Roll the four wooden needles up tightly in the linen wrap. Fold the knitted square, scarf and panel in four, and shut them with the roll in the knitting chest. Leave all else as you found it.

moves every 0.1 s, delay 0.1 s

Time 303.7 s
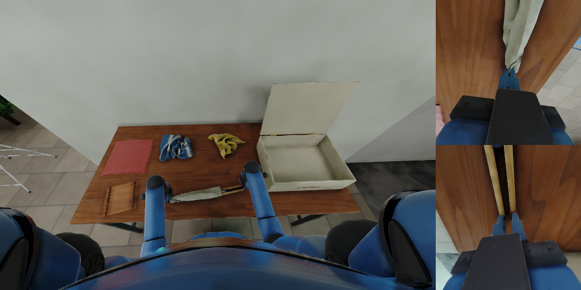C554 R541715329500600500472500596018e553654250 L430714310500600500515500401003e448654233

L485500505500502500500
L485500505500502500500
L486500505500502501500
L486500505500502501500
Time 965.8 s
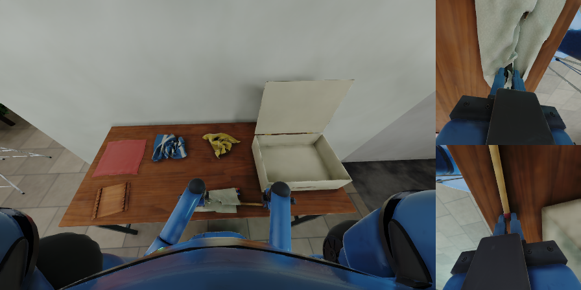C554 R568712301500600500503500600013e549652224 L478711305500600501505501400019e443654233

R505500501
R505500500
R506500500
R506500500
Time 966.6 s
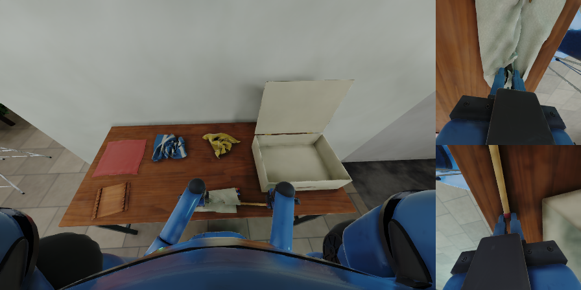C554 R573712301500600500503500600013e548652225 L478711305500600501505501400019e443654233

R506500500
R505500500
R505500500
R506500500
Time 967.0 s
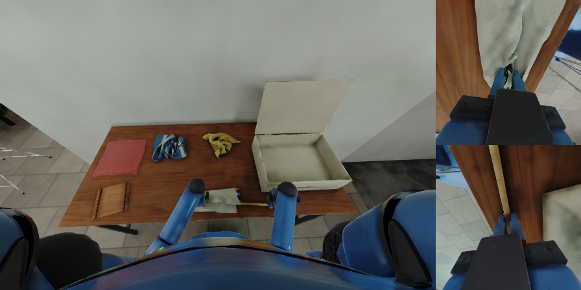C554 R575712301500600500503500600013e548652226 L478711305500600501505501400019e443654233

R506500500
R505500500
R505499501
R506499501
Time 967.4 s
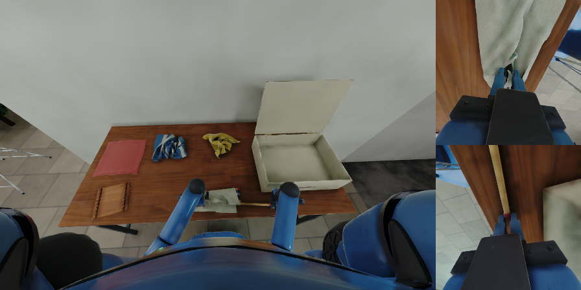C554 R578712301500600500503500600013e547653227 L478711305500600501505501400019e443654233

R506500500
R506500500
R506500500
R506500500
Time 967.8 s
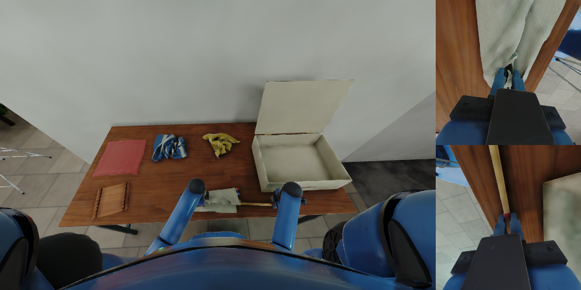C554 R580712301500600500503500600013e547653228 L478711305500600501505501400019e443654233

R505500500
R505500500
R506500500
R506500500
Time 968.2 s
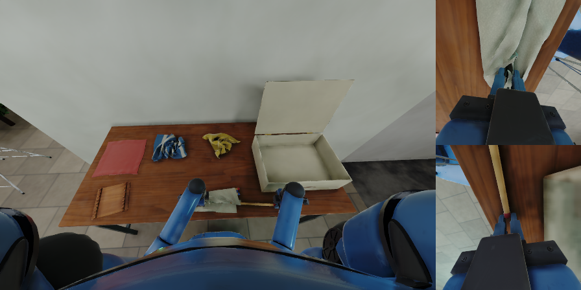C554 R583712301500600500503500600013e547653230 L478711305500600501505501400019e443654233

R506500500
R505500500
R505500501
R506500501500499500500
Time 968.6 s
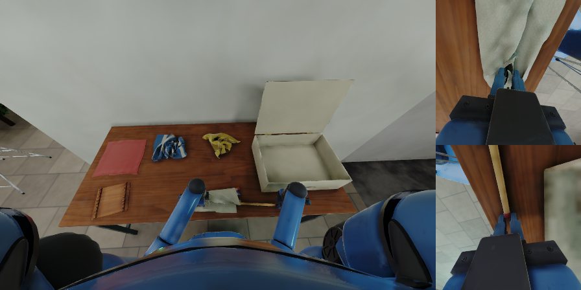C554 R585712301500600500503500600013e547653231 L478711305500600501505501400019e443654233

R506500500
R506500500
R506500500
R505500500
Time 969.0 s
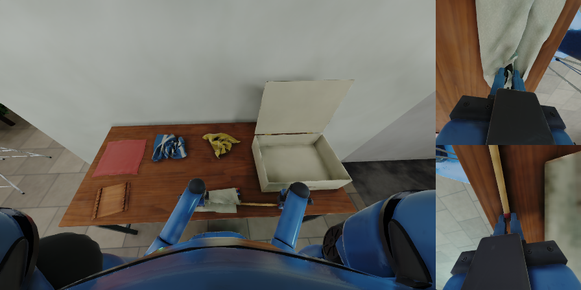C554 R588712301500600500502500600013e547653232 L478711305500600501505501400019e443654233

R505500500
R506500501
R506500501
R505500500
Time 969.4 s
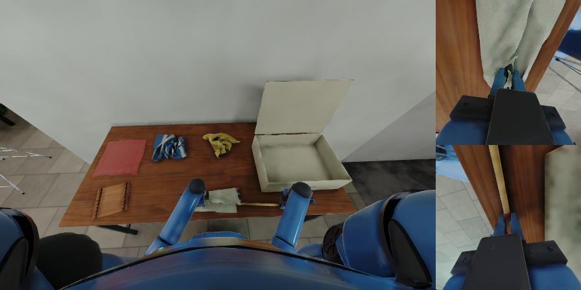C554 R590712301500600500502500600013e547654233 L478711305500600501505501400019e443654233

R505500500
R506500500
R506500500
R506500500
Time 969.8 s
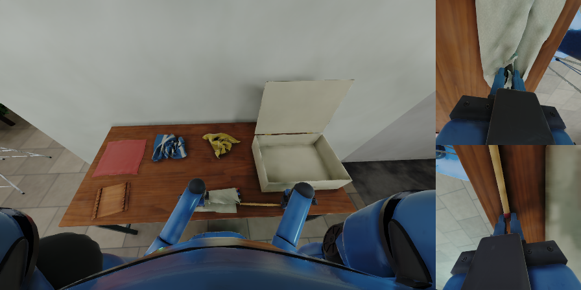C554 R593712300500600500503500600013e548654235 L478711305500600501505501400019e443654233

R506500501
R505500501
R505500500
R505500500
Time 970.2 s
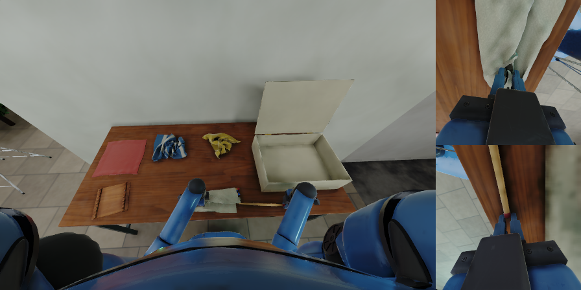C554 R595712301500600500502500600013e548654236 L478711305500600501505501400019e443654233

R506500500
R506500500
R506499500
R505499500
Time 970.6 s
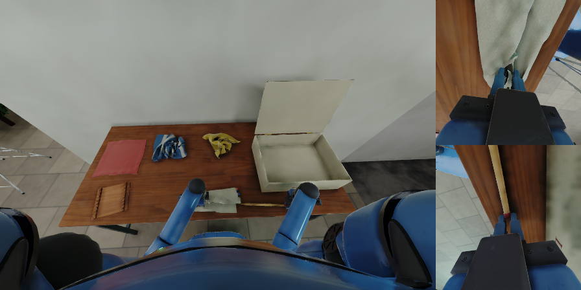C554 R598712300500600500503500600013e549654237 L478711305500600501505501400019e443654233

R505500500
R506500500
R506500500
R505500500
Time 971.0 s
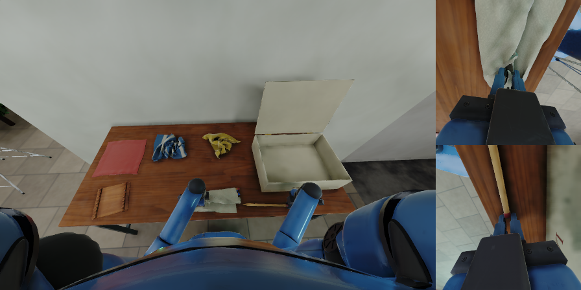C554 R600712300500600500503500600013e550654238 L478711305500600501505501400019e443654233

R505500501
R504500501
R503500500
hold
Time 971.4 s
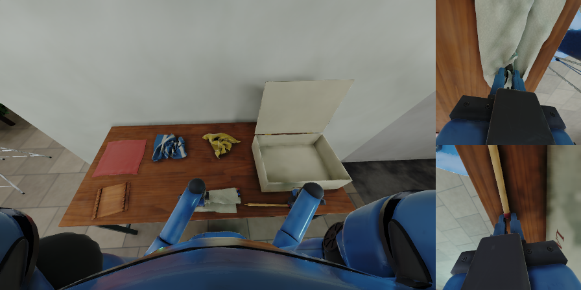C554 R602712300500600500503500600013e550654239 L478711305500600501505501400019e443654233

hold
R500500501
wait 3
R500501500
R500502500
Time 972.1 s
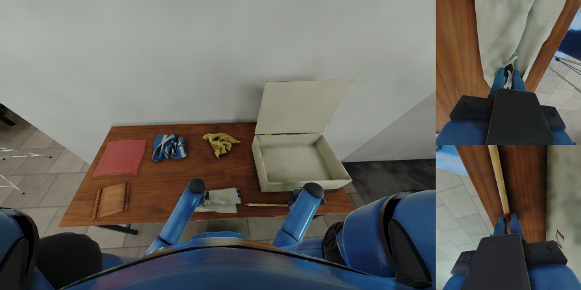C554 R602712300500600500502500600013e550654239 L478711305500600501505501400019e443654233

R500503500
R500503500
hold
R500501501500499500500
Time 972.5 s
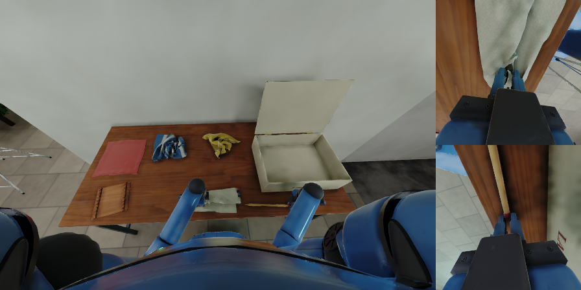C554 R602713300500600500503500600013e550654239 L478711305500600501505501400019e443654233

R500501501
hold
hold
R500500500500500500510
R500500500500500500504
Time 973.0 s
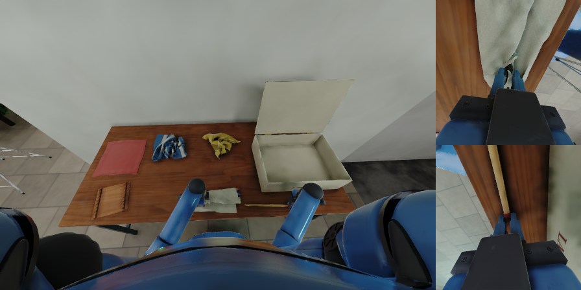C554 R602713300500600500502500600013e550654240 L478711305500600501505501400019e443654233

hold
hold
hold
hold
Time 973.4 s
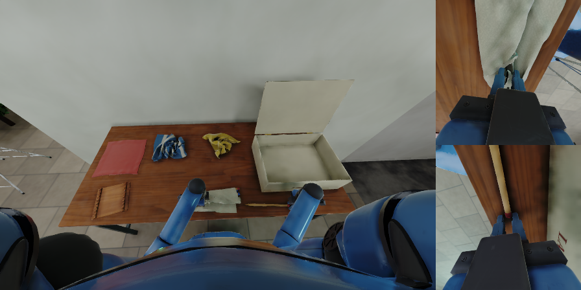C554 R602713300500600500502500600017e550654239 L478711305500600501505501400019e443654233

R500500500500500500505
hold
hold
hold
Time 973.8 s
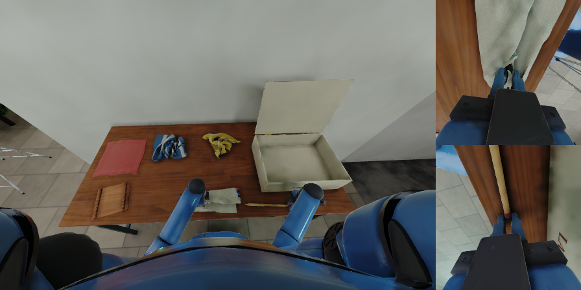C554 R602713300500600500502500600019e550654239 L478711305500600501505501400019e443654233

hold
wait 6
R500499501
R500497501
R500494500
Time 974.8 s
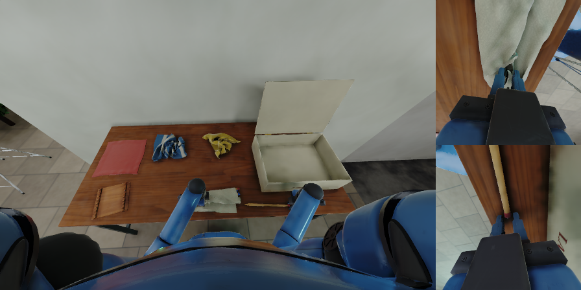C554 R602713300500600500502500600022e550654239 L478711305500600501505501400019e443654233

R500491500
R500490500
R500489501
R500493501
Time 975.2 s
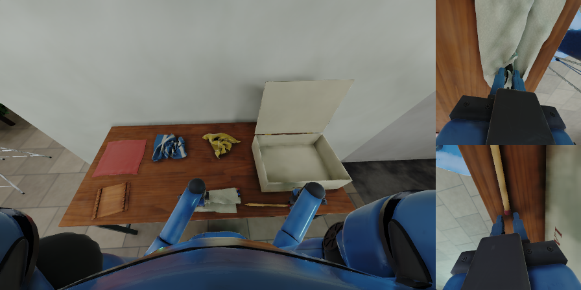C554 R602709300500600500502500600022e550654239 L478711305500600501505501400019e443654233

hold
R500500500
hold
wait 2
R494498500 L500502499
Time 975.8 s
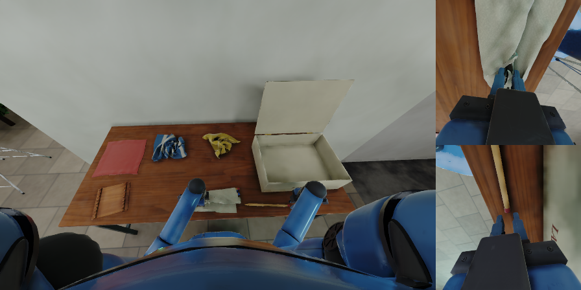C554 R602708300500600500502500600022e550654240 L478711305500600501505501400019e443654233

R488496500 L500500499
R481494500 L499497499
R474492499500499500503 L499494500
R469491499 L499492500
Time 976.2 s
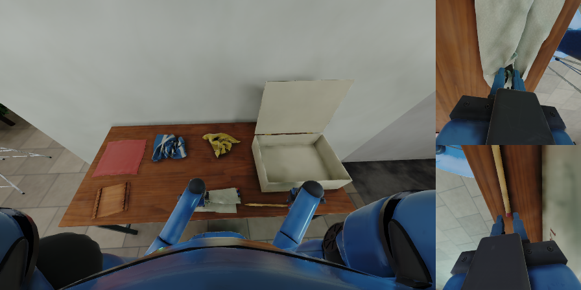C554 R597706300500600500502500600022e549654237 L478710304500600500505500400019e443654232

R466491499500499500500 L499491500
R465493499 L498491500
R465495499500499501500 L498491500
R464497499500498501500 L496492500
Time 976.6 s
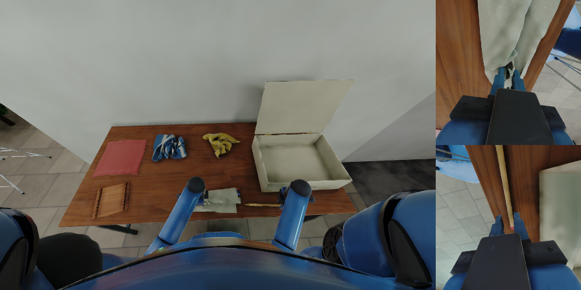C554 R580702300501600500500500600025e547652227 L477706304500600500505500400019e443654232

R464498500500498501500 L495493501
R464499500500498501500 L494493501
R464499500500498501500 L493494501500500500503
R464499501 L492495501
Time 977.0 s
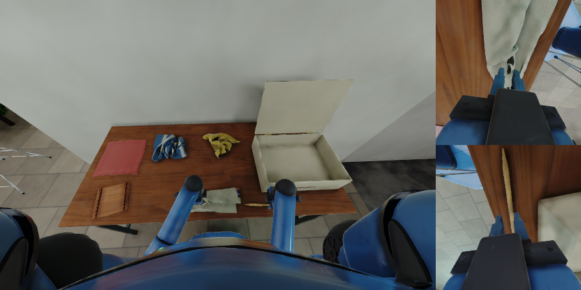C554 R565701299500600500497500600025e551651221 L475703305500600500505500400019e443654232

R464500502500499500500 L492495501500500500504
R464501504 L492495501
R464502507500499501503 L492496501500500500504
R464503509 L492496502
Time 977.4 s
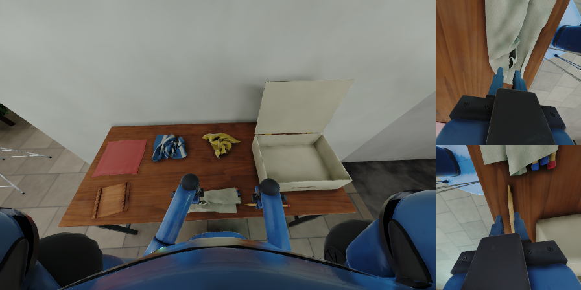C554 R549701300501600500495500600025e557652222 L471701305500600500505500400024e444654231

R465504509 L492496502
R468503509 L493496502
R472503508 L494496501
R477502506 L495497501500500500503
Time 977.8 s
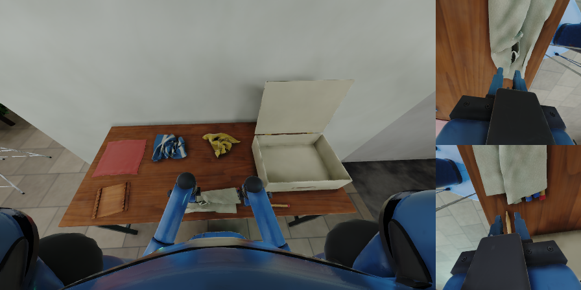C554 R534703304501600500495500600028e559653230 L468699306500600500505500400024e444654231

R484501505 L496498500
R492501502 L498499500
hold
R500500500
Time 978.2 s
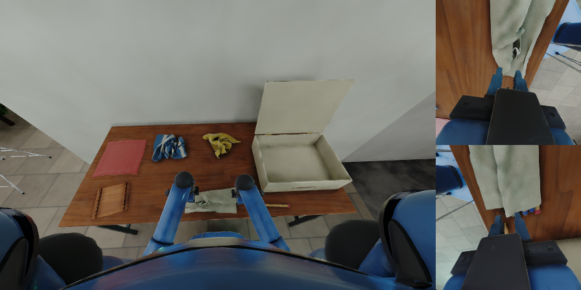C554 R529703305500600500495500600028e559654232 L467698306500600500505500400027e444654231

hold
hold
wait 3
R500499499
hold
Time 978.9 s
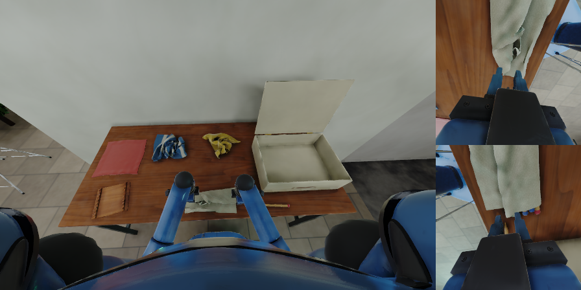C554 R529703305500600500495500600028e559654232 L467698306500600500505500400027e444654231

hold
hold
R500501500 L502501499500500500497
R500503500 L504503497
R500505500 L506505496
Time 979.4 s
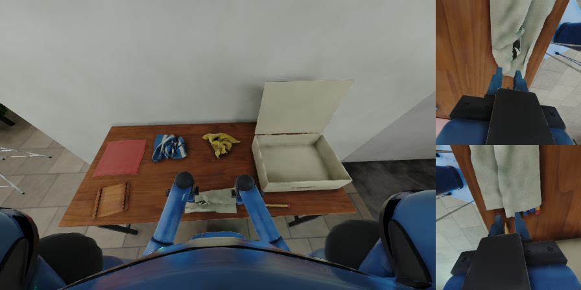C554 R529703305500600500495500600028e559654232 L467698306500600500505500400027e444654231

R501506500 L508506496
R501507500 L510508495500500500497
R501508500 L511509494500500500496
R501509500 L510510494
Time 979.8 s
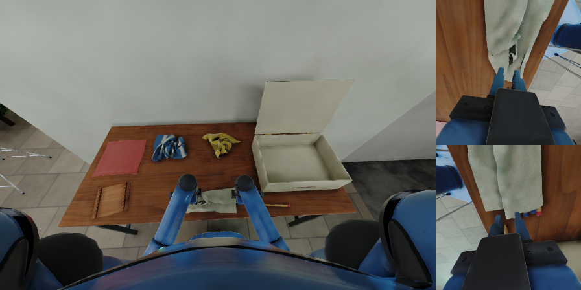C554 R529706305500600500495500600028e559653232 L471702304500600500505500400020e443654230

R500509500 L509511495
R500508499 L506513497
R500507500 L503515499
R500507500 L501514500
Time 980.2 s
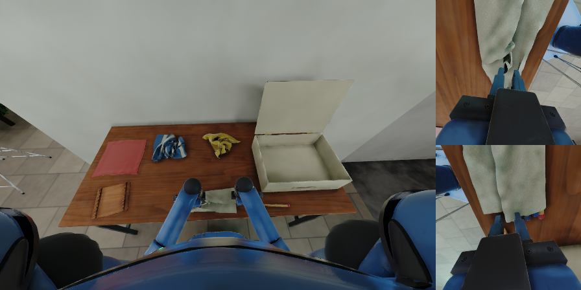C554 R529710305500600500495500600028e559653232 L474707302500600500505500400020e442654229

R500507500 L501512499
R500505500 L501509499
R500503500 L501507500
R500502500
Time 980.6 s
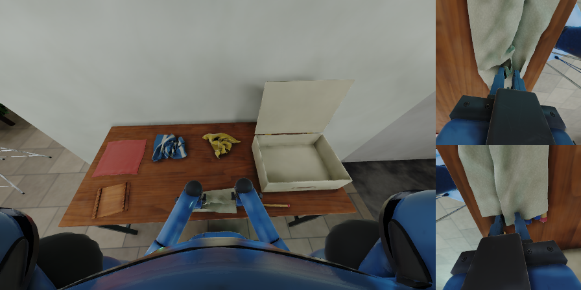C554 R529713305500600500495500600028e559653232 L475712302500600500505500400020e442654229

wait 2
R500500500500500500492
hold
R500500500500500500492
hold
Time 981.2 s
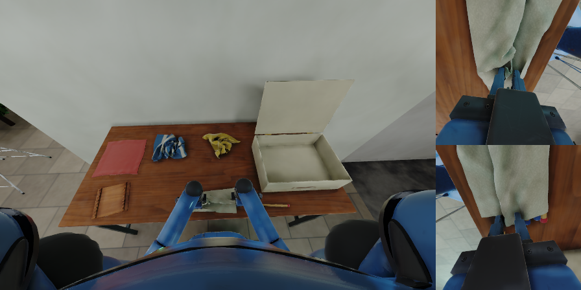C554 R529713305500600500495500600028e559653232 L475713302500600500505500400020e442654229

hold
L500501500
R500500499500500500493 L500501500500500500493
hold
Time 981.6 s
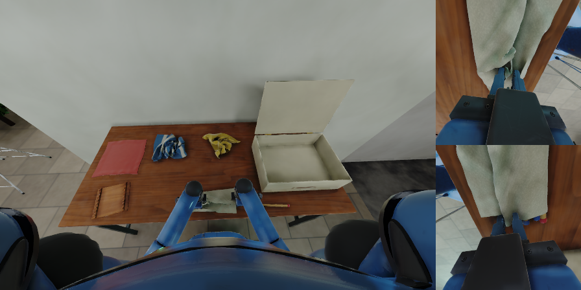C554 R529713305500600500495500600014e559653231 L475713302500600500505500400020e442654229

R500500500500500500496 L500500501500500500490
hold
R500500500500500500495 L500500501500500500495
L500500501500500500495
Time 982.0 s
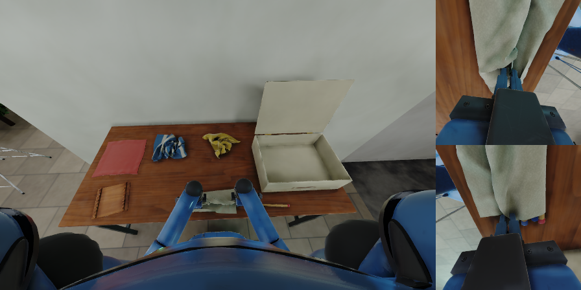C554 R529713305500600500495500600008e559653231 L475713302500600500505500400010e442654230

hold
hold
hold
hold
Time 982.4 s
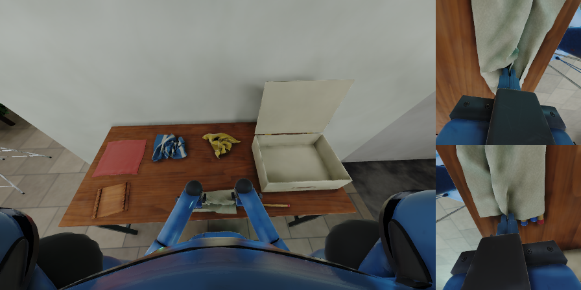C554 R529713305500600500495500600003e559653231 L475713303500600500505500400004e442654230

hold
hold
hold
hold
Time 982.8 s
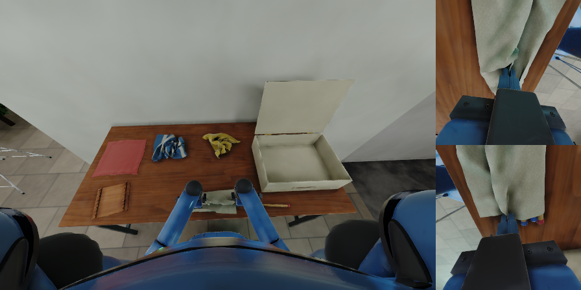C554 R529713305500600500495500600003e559653231 L475713303500600500505500400004e442654230

R500498500 L499499500
R500496501 L498497501
R499493501 L498496501
R499491501 L497494501
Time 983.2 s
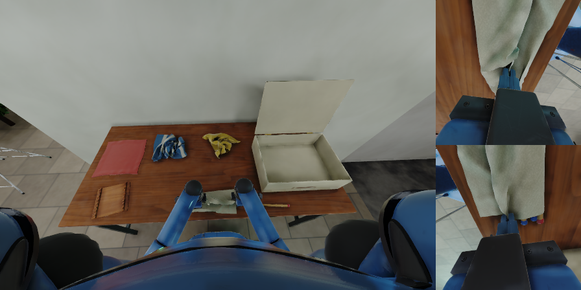C554 R529712306500600500495500600003e559653232 L474712303500600500505500400003e442654230

R498489501 L496492501
R498488502 L496492501
R498489503 L496492502
R498489505 L496492503
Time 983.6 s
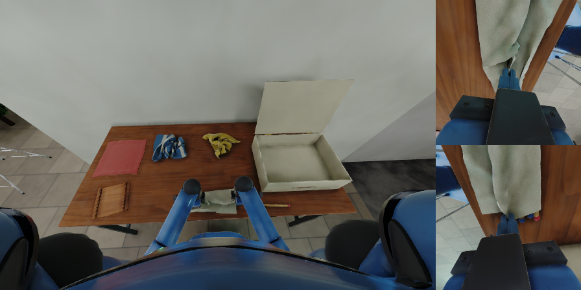C554 R528707306500600500495500600003e559654233 L473709303500600500505500400003e443654230

R498489506 L495492504
R498490506 L495492504
R497491506 L495493504
R497490507 L495493504
